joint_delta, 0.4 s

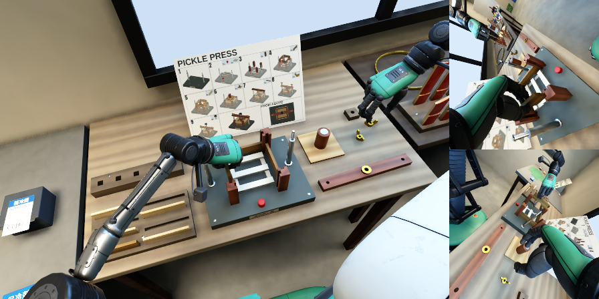R joints 106 61 -109 79 134 -76 -83, 494 -296 197, 0 0 -100, -4 100 0, 43, tips 15 18 125, 24 76 126, 6 76 126, -10 40 66, -22 39 60. L joints 65 59 -65 110 88 -56 -52, 487 138 152, 35 4 -94, -2 100 4, 4, tips 14 -37 124, 24 -56 126, 6 -56 125, -10 -42 56, -22 -42 51. Torso joints 305. Base. Camera 70 182 796, 59 -6 -81, -24 -97 -10

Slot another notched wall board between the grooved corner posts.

R500500500499500500500500t500500500l500500500 L486498494495491515493496t502490497i499506498m500505497r500500500l501501501 B500500500
